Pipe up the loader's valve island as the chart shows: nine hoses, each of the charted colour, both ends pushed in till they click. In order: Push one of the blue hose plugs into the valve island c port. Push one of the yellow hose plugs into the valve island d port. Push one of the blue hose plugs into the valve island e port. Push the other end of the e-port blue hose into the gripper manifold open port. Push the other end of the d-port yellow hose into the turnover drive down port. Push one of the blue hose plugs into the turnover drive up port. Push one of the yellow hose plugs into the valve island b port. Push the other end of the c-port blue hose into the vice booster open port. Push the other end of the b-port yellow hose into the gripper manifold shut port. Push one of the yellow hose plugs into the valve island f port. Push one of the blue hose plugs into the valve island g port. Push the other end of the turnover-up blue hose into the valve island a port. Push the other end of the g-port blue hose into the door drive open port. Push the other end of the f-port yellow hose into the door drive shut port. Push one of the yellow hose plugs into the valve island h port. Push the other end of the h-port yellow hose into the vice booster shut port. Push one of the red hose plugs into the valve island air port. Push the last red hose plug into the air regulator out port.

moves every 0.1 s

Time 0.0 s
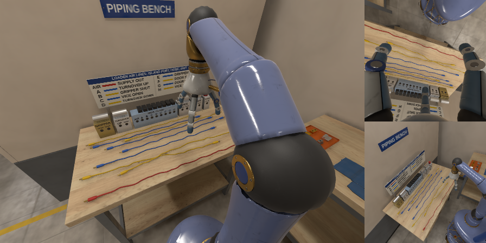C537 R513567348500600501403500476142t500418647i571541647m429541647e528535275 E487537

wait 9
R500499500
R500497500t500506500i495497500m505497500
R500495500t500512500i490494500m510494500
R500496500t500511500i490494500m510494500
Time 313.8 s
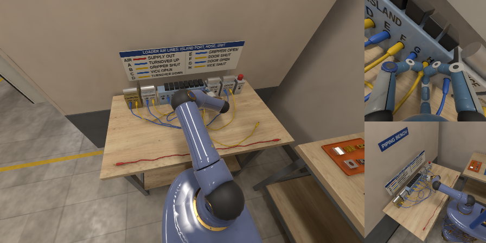C552 R535660437466538586592493539006t500487634i503503627m487508635e501590344 E488552

hold
Rt500518485i488492488m525485476
hold
Rt500514489i490494491m520487483
R500501498t500505496i496498497m507495495
R500501497t500499500i501500500m499500500
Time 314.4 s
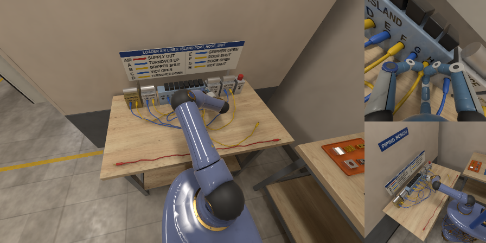C552 R535660437467538586592492539006t500487635i503503628m487509635e501590344 E488552

R501500494t500498500i501501500
R503498492t500497500i502501500m498500500e496499498
R506491490t500497500i503502501m498501500e499495498
R510484488499500500500t500495499i506503501m495502499e500488496
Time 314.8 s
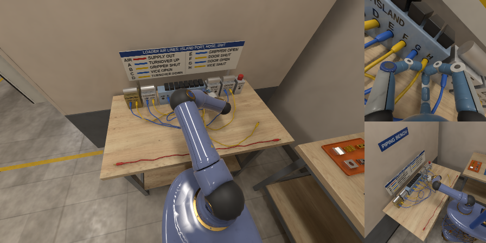C552 R537657433467538586592492539011t500484635i506504628m485510635e501589343 E488552

R516476481497503499500t500494499i510505503m495502498
R523471474494507498500t500496499i509505504m496501498
R531475468491510497500t500499499i507503503m498500498e496468483
R539482465489512497500i504502502m501499499e498474485
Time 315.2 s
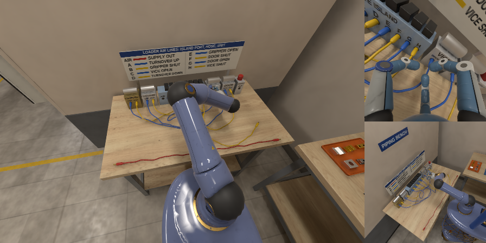C552 R548647421479547586596492528024t500479633i515509631m481511633e499577338 E488552

R543489465489513497500e501479488
R544494465489513497500e504483491
R545497465489513496500e505488495
R546500465489513496500i501500501e506492498
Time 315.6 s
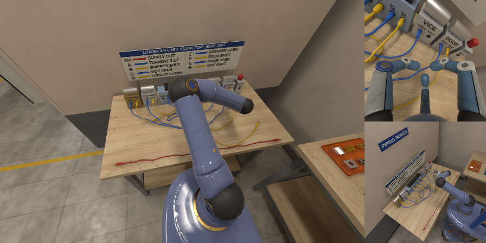C552 R568645406497560580599490511024t500480633i517510632m482510632e501570334 E488552

R546502465488513497500e509495500
R546504466488513497500e510498503
R547506466489514496500e511502506
R547508467489514496500e512505508
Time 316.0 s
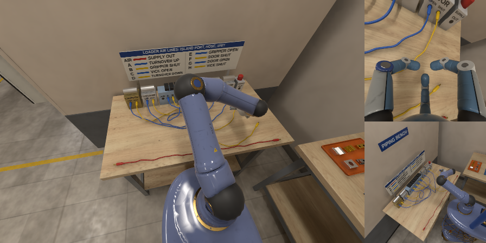C552 R589648390515572568599486493024t500480633i517510633m483510632e506569335 E488552

R547510467488514496500e514508510
R546512468488514496500e515511511
R545515469488514496500e516516514
R543518470488514496500e516519515
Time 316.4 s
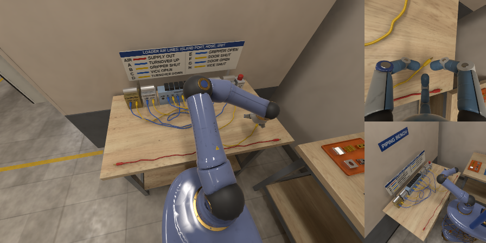C552 R609654376531581550595479476024t500480633i517510633m483510632e513573340 E488552

R534521476490512497500e514521514
R523522483492509497500
R512514491496505498500
R504505497
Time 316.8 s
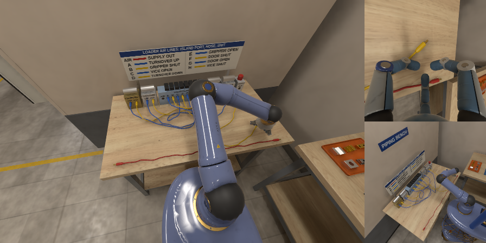C552 R618661369538584539591473468024t500480633i517510633m483510632e517580344 E488552

hold
hold
R503512518499496500500
R506525533499491499500e514522511
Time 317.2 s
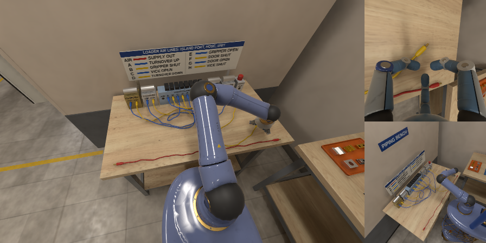C552 R619663373537584539592473470024t500480633i517510633m483510632e519582346 E488552

R506531529500492499500e514525511
R503529516500495500500e513516507
R501518506500497500500e509507503
Re503500500
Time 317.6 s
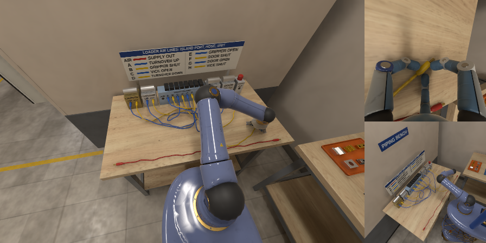C552 R620675381534584542594472479024t500480633i517510633m483510632e524589349 E488552

hold
R500499500
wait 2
R500503500
R500506501t500503500i497499500m502499500e504498500
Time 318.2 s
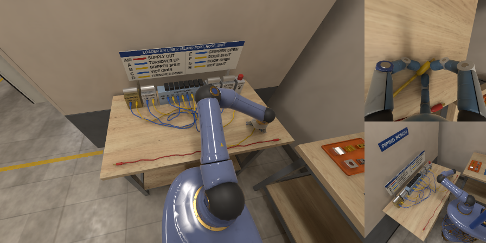C552 R620675381534584542594472479024t500480632i517510633m483510632e524589349 E488552

Rt500505500i495498500m504498500e504496499
R501505500
Rt500504500m504497500
Rt500504500i499500500m504497500
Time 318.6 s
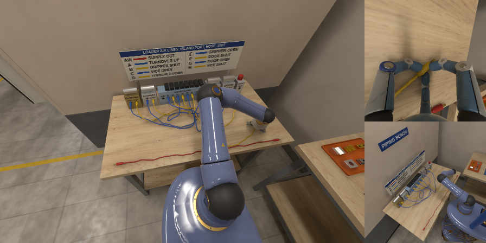C552 R620675381534584542594473479016t500485632i515509633m487508633e526587348 E488552

Rt500499500m500499500
R501503501500500499500t500502498i494497497m503497497
R501498501503500497500e499494498
R500491500506500495500e498486495
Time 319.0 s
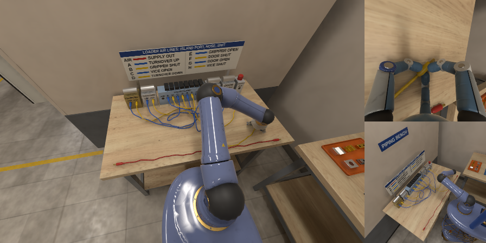C552 R620674381537582545593471478012t500485632i511506631m488508632e525587348 E488552

R499483499508500493500t500503498i498499499m504497497
R499480499509500493500t500504498i499499500m505496497
R499487500506500495500t500505498m506496496
R500496500i498499500m506495496
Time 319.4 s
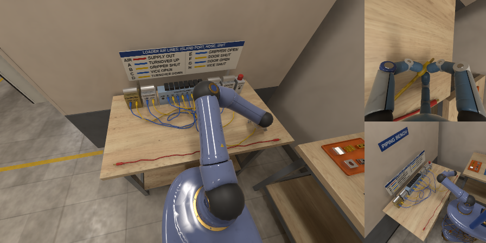C552 R620668382543574552590466475011t500486632i511506631m488508632e521583346 E488552

Rt500506497i497498499m507494495
Rt500506496m508493494
R499498500502499499500i496498498m508492493
R495488503509497495500t500507495i496498498m509492492
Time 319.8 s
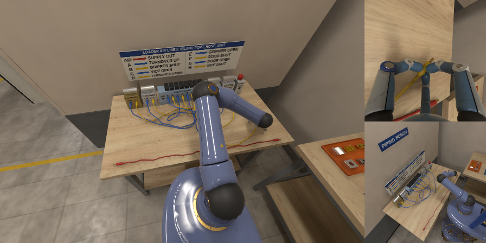C552 R620667382543571555590465475010t500486632i509505630m488508632e521583346 E488552

R490476507516494490500e482510501
R480471514520489489500t500508495m510491491e480513501
R472472521521485491500t500509494i497498499m511490490e485511501
R465475528518482495500t500509493m511489489e492505500
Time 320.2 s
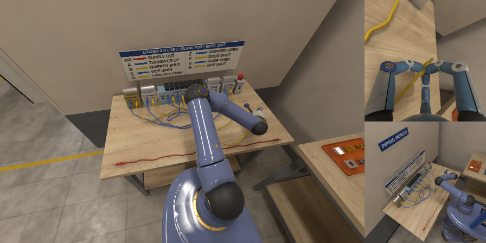C552 R610654390539547579589460480009t500486632i508505629m488508632e514587346 E488552

R461479533514479499500t500510493i496497499m512489489e496498499
R458483537508478502500t500510492i496497498m513488487e499495498
R457487539503478505500t500511492i495497498m513487487e499492497
R457492540498479507500m514487486e501492497
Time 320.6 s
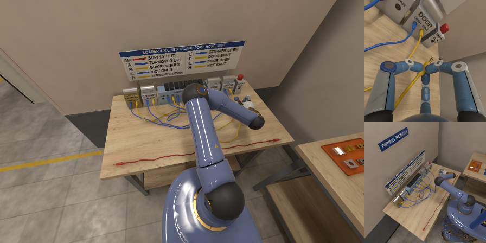C552 R590647406511540591593465505009t500486632i508504629m488508632e512585345 E488552

R457496541493479507500t500512491i494496497m514486485e503494498
R458500542487479507500e503495499
R460505542481480506500t500513490i493496497m515485484e506501502
R465512540478482504500t500514489m516485482e510509506
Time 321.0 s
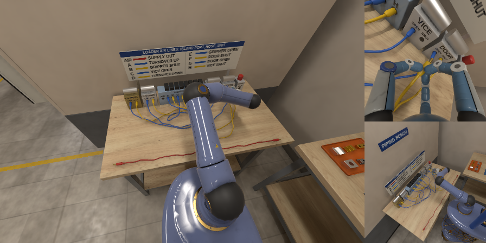C552 R572649424481559579590478538007t500486632i506503628m488508633e513584345 E488552

R471518537478485502500e515517509
R479523530484490501500t499515488i496498500m518484480e515521510
R486524523491494501500t499516487m518484479e513522509
R493515512497497501500i497498501
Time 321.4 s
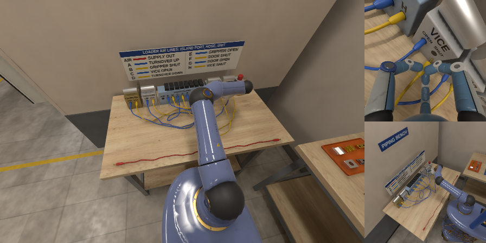C552 R563659435470573562584489554007t500486633i506503628m488508633e518592349 E488552

Rt499515487i498499502m517484480
R500500500t499513488i500500503m515484482
Rt499511491i503502505m512486486
Rt499511490m513486485
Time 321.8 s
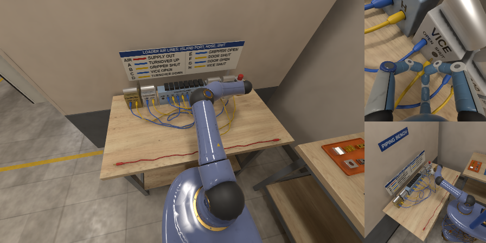C552 R563660436470573562583489554008t500486632i506503628m488508633e519593349 E488552

Rt499512490
Rt499512490
hold
R500500501t499512490i500500501
R499501505
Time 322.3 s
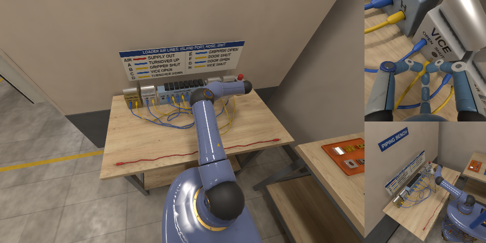C552 R563660436470573562583489554010t500486632i509505632m488508632e519594349 E488552

R497501508
R498501506
R499500502t499512490i499499500m514485484
hold
hold
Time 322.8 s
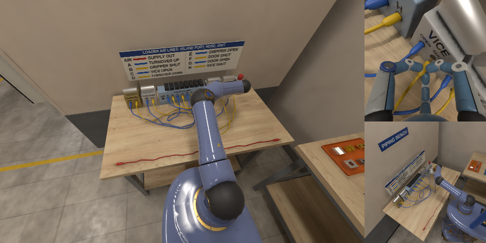C552 R562660438470573562584489554010t500486632i509505631m488508632e520594350 E488552

R500499501
R500499502
R499500503
R499500504
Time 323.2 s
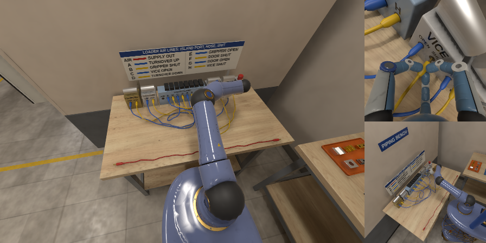C552 R562660439470573562583489554010t500486632i509505631m488508632e520595350 E488552

R499501504
R499502503
R499502502t499514489i498499500m516484482
Rt499513490m514485484
